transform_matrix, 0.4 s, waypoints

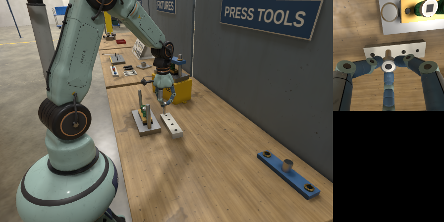R 382 210 160, 0 0 -100, 59 81 0, 21, tips 0 -19 146, 16 10 146, -15 9 146. Base. Camera 124 -617 608, 27 83 -50, 95 -32 -2
matrix: -0.805 0.593 0.000 0.382 0.593 0.805 -0.004 0.210 -0.003 -0.003 -1.000 0.160; gripper: 0.021; thumb: 0.000 -0.019 0.146; index: 0.016 0.010 0.146; middle: -0.015 0.009 0.146
base: 0.000 0.000 0.000

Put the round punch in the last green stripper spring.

matrix: -0.785 0.620 -0.005 0.336 0.620 0.785 0.003 0.282 0.006 -0.001 -1.000 0.197; gripper: 0.006; thumb: 0.000 0.006 0.131; index: -0.016 -0.009 0.122; middle: 0.017 -0.010 0.121
